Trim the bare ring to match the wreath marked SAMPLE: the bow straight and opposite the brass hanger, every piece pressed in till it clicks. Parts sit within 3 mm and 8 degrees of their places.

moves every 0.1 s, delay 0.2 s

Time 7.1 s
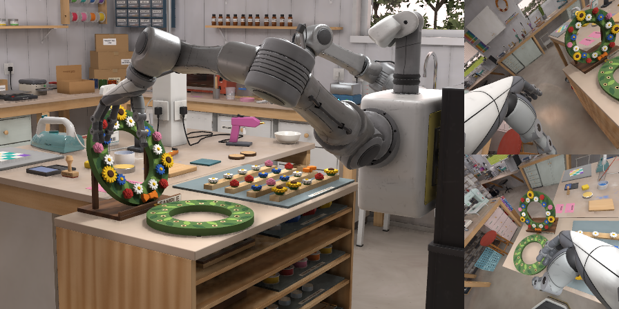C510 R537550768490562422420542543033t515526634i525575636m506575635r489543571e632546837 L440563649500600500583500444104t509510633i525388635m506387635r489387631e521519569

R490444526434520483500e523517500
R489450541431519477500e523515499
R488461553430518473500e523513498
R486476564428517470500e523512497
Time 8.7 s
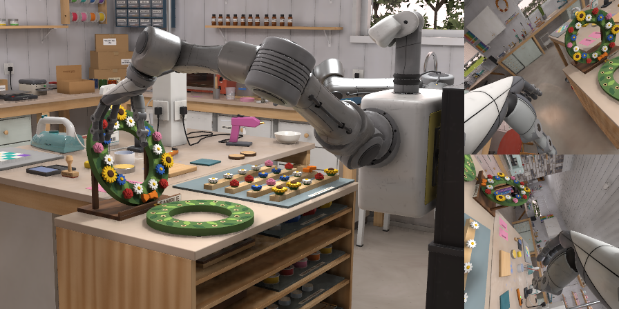C510 R536565865449566554414459470033t515526634i525575636m506575635r489543571e670551829 L440563650500600500583500444104t509510633i525388635m506387635r489387631e521519569

R546535508473528487500
R539526503479524490500
R530518500484518492500
R521511499489512494500
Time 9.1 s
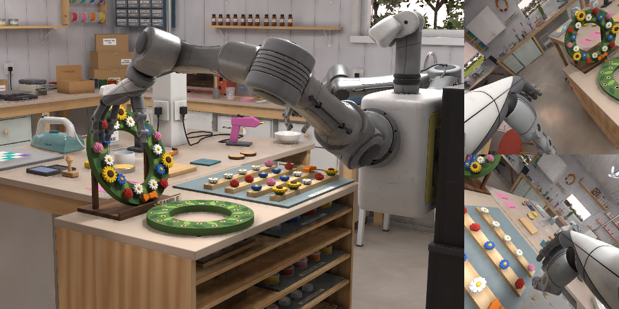C510 R563592873490598517410484540033t515526634i525575636m506575635r489543571e675545826 L440563650500600500583500444104t509510633i525388635m506387635r489387631e521520569

R511505499494507497500
hold
R502499499500500499500
hold
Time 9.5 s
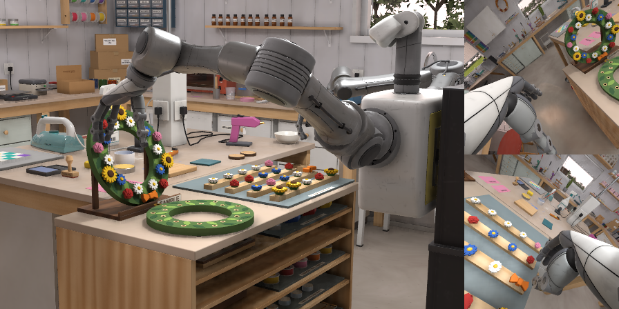C510 R572598873499600500418499558033t515526634i525575636m506575635r489543571e676542825 L440563649500600500583500444104t509510633i525388635m506387635r489387631e521520569

hold
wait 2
R500499499
hold
hold
